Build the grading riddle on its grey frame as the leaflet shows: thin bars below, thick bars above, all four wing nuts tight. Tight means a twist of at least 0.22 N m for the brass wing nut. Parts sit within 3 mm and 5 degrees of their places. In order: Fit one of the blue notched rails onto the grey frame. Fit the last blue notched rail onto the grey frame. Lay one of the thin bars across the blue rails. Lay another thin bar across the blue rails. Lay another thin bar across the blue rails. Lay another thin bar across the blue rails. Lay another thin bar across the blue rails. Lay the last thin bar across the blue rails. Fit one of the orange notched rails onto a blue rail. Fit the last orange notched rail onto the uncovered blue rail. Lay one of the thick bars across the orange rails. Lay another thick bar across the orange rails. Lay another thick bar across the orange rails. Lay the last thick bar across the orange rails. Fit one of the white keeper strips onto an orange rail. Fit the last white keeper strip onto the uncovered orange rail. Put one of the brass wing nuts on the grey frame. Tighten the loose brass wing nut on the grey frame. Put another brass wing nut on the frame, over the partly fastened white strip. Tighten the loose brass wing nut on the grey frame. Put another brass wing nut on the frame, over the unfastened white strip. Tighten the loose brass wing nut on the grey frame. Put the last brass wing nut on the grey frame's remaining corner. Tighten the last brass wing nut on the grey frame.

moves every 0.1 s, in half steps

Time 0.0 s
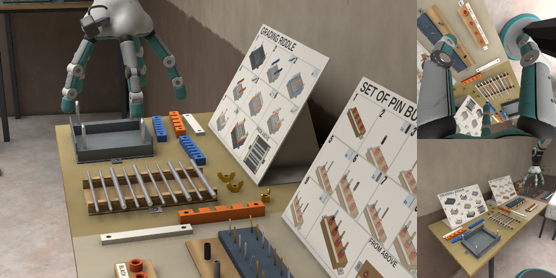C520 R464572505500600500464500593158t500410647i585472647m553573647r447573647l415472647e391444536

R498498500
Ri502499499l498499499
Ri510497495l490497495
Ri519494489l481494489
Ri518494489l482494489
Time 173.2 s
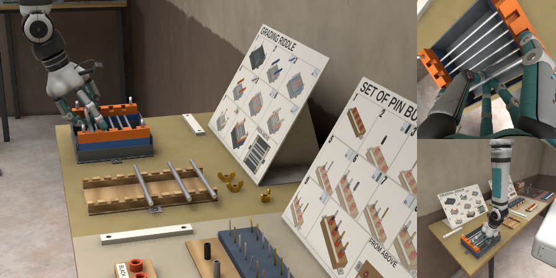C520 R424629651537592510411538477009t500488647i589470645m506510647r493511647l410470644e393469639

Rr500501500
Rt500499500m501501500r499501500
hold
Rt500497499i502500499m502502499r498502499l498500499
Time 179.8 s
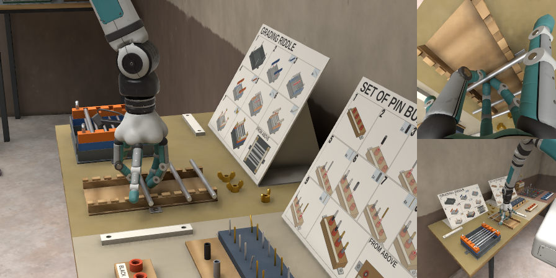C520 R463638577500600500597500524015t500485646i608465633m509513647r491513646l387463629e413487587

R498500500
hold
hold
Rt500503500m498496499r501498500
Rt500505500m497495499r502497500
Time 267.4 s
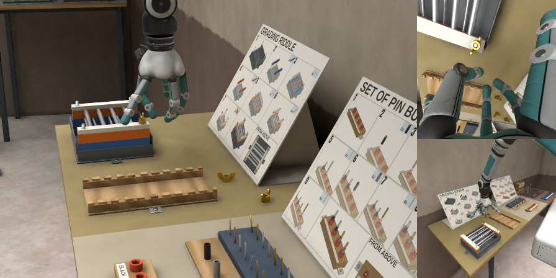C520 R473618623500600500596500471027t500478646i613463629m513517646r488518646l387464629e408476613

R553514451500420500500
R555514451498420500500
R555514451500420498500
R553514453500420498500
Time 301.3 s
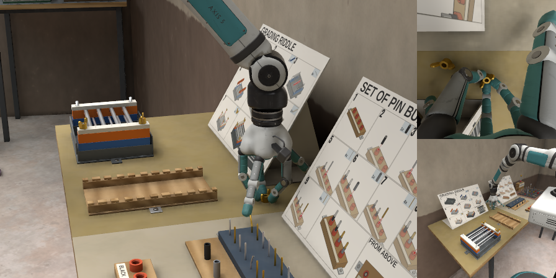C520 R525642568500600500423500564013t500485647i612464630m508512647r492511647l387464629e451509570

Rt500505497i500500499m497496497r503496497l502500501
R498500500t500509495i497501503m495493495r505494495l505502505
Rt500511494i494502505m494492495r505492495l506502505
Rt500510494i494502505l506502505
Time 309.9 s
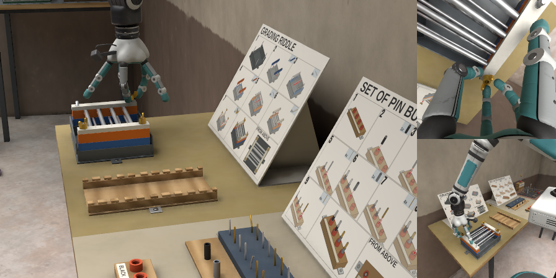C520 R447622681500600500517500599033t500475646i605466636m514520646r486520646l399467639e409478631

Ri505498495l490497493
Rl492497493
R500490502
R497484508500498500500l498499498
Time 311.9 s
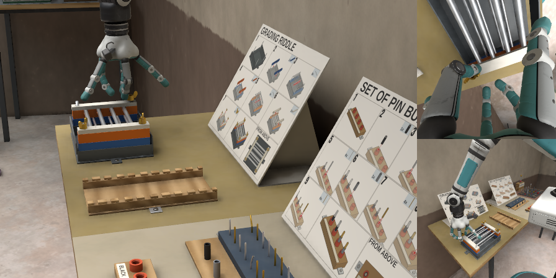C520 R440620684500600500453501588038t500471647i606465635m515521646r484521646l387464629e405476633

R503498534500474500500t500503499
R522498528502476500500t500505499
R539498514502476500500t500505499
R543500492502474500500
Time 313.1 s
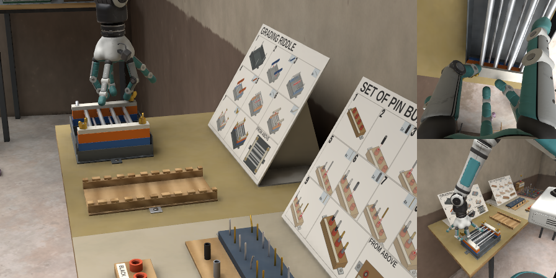C520 R437620681500600500412500548039t500470648i606465635m515521646r484521646l387464629e404474632

R495500536500474500500t500504499
R515498533500474500500t500505498
R534496521502474500500t500504498
R544498502502474500500t500502499
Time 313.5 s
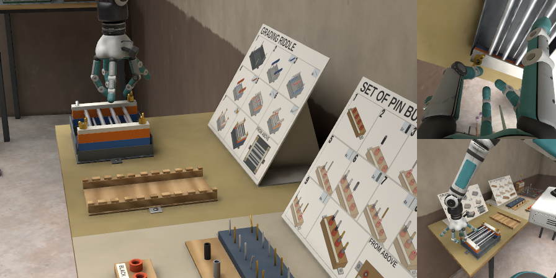C520 R439620687500600499405501530034t500477645i606465635m515521646r484521646l387464629e405478634

R540498478502474500500t500498501
R530498459500476500500
R507498448500476500500t500495502
R487498449500476500500t500495502
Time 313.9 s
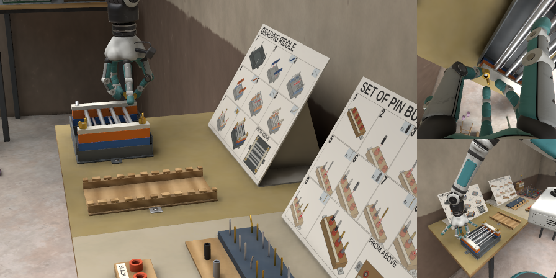C520 R445621681500600500401500512035t500476646i606465635m515521646r484521646l387464629e408476631

R467498461500474500500
R458498478500474500500
R458500502500476500500
R468500521500476500500t500503499
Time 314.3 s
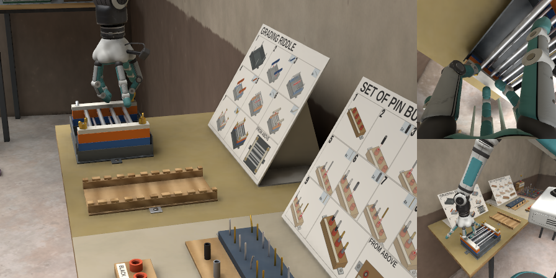C520 R438621677500600500400500493039t500469648i606465635m515521646r484521646l387464629e405473630

R487498533500476500500t500505498
R509498539500474500500
R528498529500474500500t500504499
R543498512502474500500
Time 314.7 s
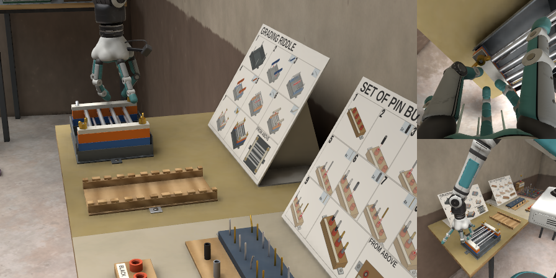C520 R438621683500600499403500475034t500477645i606465635m515521646r484521646l387464629e404476633

R547498488502474500500t500497501
R539498467500474500500t500495502
R520498454500476500500t500495502
R506498452500478500500t500496502
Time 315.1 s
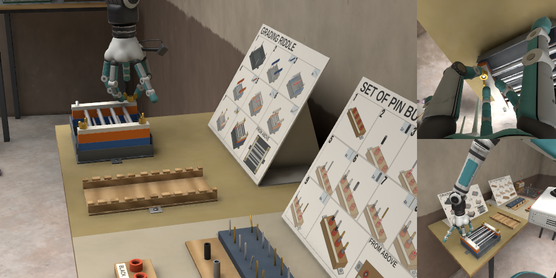C520 R445621679500600500410500457036t500474647i606465635m515521646r484521646l387464629e408476630

R504500474500486500500t500498501
R510504505
R508504527t500501499
R501504530t500502499
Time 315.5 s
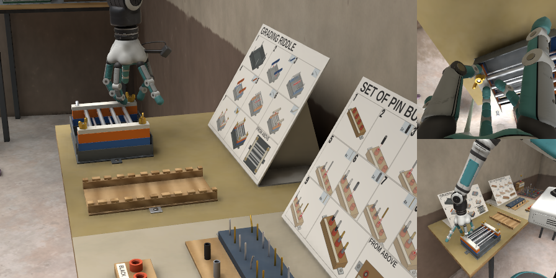C520 R447622678500600499413500451037t500472647i606465635m515521646r484521646l387464629e409477630

R498500518
R500498504
hold
hold
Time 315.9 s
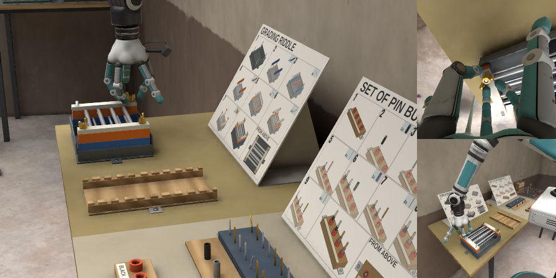C520 R447622681500600499412500452036t500474647i606465635m515521646r484521646l387464629e409478631

R498498498t500504500i507498494m499498501r501498501
Rt500505500m498496501r502497501
Rt500505500m498496500r503496500
Rt500505500m497495500r503495500
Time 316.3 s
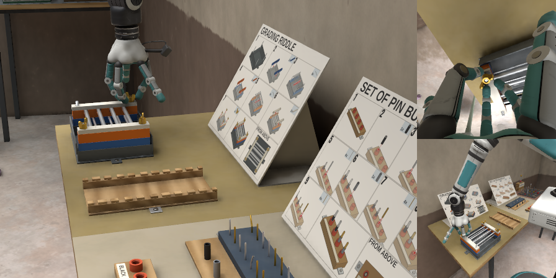C520 R447622681500600499412500452029t500478647i612463630m514519647r486519647l387464629e409478631

Rt500505500m496495500r503495500
Rt500505500m496495500r503496500
Rt500505500r504496500
Rt500505500m499500499r504496500
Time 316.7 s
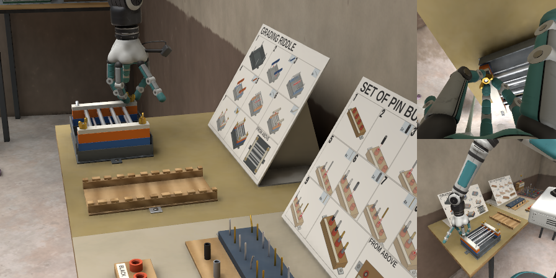C520 R447622681500600499412500452018t500484647i613463629m511514648r490514647l387464629e409478631

Rt500506500m500500499r503496500
Rt500500499
Rt500513492i498501501m492489494r507490493l502500502
Rt500524482i496501504m486481486r513481485l506502505
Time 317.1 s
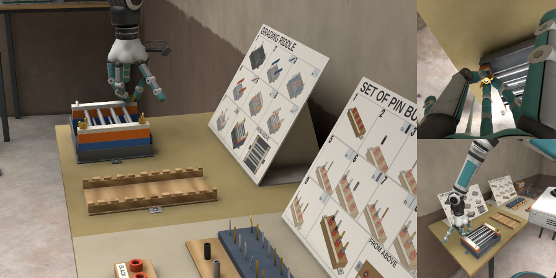C520 R447622681500600500412500452013t500486647i612464630m509512646r492512647l387464629e409478631

Rt500528480i494502505m485479484r515479482
Rt500522484i494502505m489486489r512483486l506502505
Rt500522485i494502505m490486490l506502505
Ri494502505l506502505
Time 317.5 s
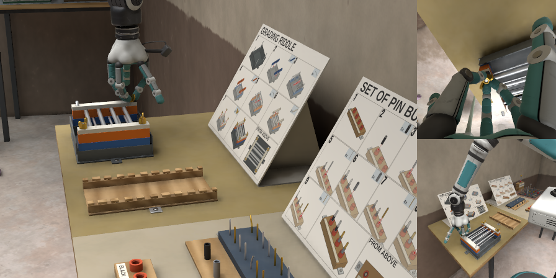C520 R447622681500600500412500452009t500488646i605466635m507510645r493511646l395466636e409478631

R498498498500522500500i494502504l506502504
R498498498500562500500i494502504r511482486l507502504
R498498496500590500500t500523484i494502504m489485488r512481485l506502504
R498498496500600500500t500526481i494502504m485484485r512479483l507502504
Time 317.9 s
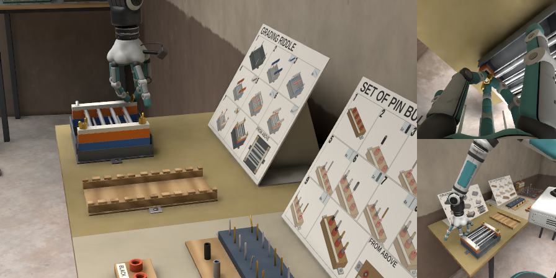C520 R447622681500600499401500488009t500488646i598468641m509509645r493511646l403469641e409478631

R498496496500602498500t500528478m483482483r514477481l506502503
R498496496500602498500t500530477m483481482r514476480l504501502
R498498496502600500500t500529477l503501501
R498496496502602500500l503501501
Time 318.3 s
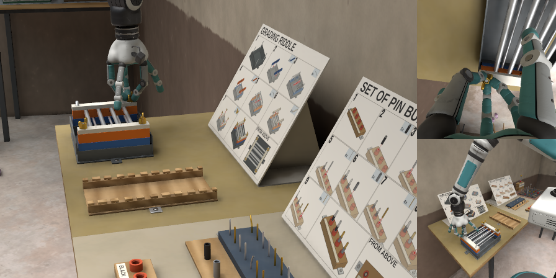C520 R447622681500600500419500558008t500488646i594469643m508509645r493511646l409470644e409478631

R498496498500602500500
R498496498500602500500
R498496498500602500500
R498496498500602500500
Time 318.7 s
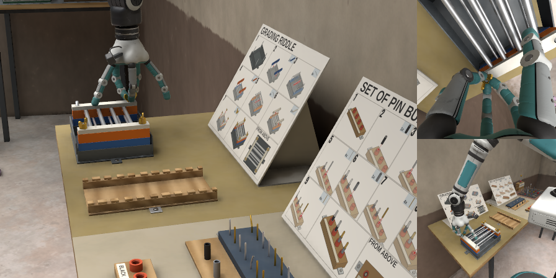C520 R447622681500600500472500596009t500488645i594469643m508509645r493511646l411471645e409478631

R498496498500602500500
R498496496500602500500m482482482r513475480
R498496498500578500500t500527480m482483483r511476481
R498496498500540500500t500521486i499500500m484488488r507479486l501500501
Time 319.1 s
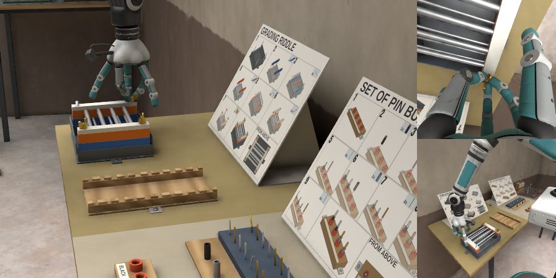C520 R447622681500600499547501588009t500488645i594469643m509509645r495512646l411471645e409478631

Rt500523483m483487486r508477484
Rt500526481m481484484r509475482
Rt500529477i498501501m480482481r510473479
R498496496502516500500i497501501l499500499
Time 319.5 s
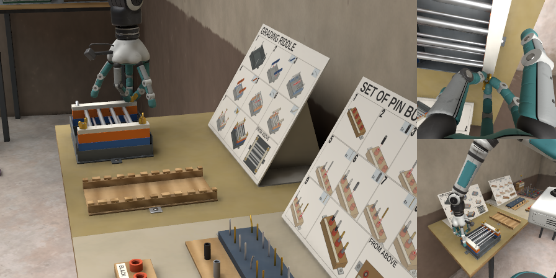C520 R447622681500600499551501586009t500488646i593470644m509509645r495512646l412471646e409478631

R498496498502546500500m479483481
R498496498500568500500t501528478i498501501
R498496498500576498500
R498496498500576498500
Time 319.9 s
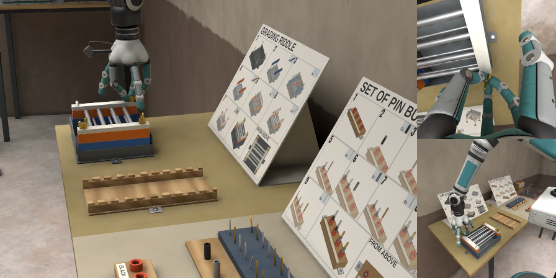C520 R447622681500600500582500557009t500488645i590471645m510508645r496512646l411471645e409478631

R500496498500576500500t501528478r508471479
R500496498500560500500
R500496496500532500500t501528478m478486482r506469478
Rt502527479m479488484
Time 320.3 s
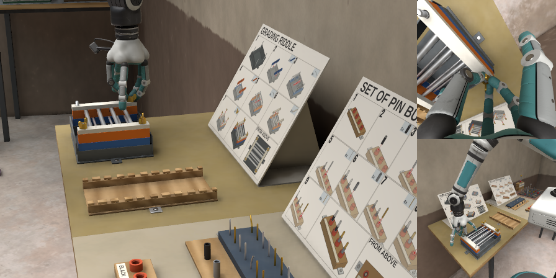C520 R447622681500600499598500521008t500489645i589471645m509506644r497513645l411471645e409478632

R501496494t502527479r505468478
Rt502528479
R501496494500516500500t502528479m478488484
R501496494500542500500t502528479r504467478
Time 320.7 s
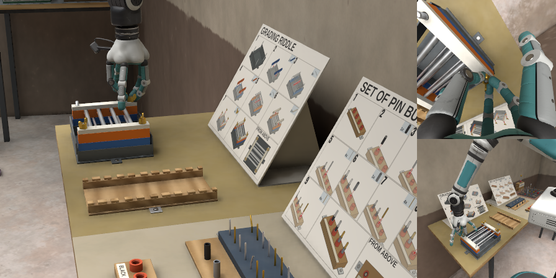C520 R447622681500600499599500516008t500489645i589471645m510506644r497513645l411471645e409478632

R501496494500562498500t502528478r504467477
R501496494500568498500t503528478m478489483r503466477
R501496494502554498500t503528478m477489484
R501496494502530500500t503528479
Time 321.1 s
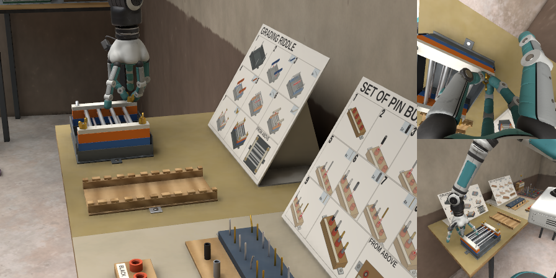C520 R447622681500600500597500476008t500488645i589471645m510506644r498513645l411471645e409478631

Rt503528478m477490484r501465477
Rt504528478r500467478
Rt504528478r499466478
Rt502515490m489493492r503481489
Rt500501500m500499500r500499500
Rt500500499m500501500r499500500
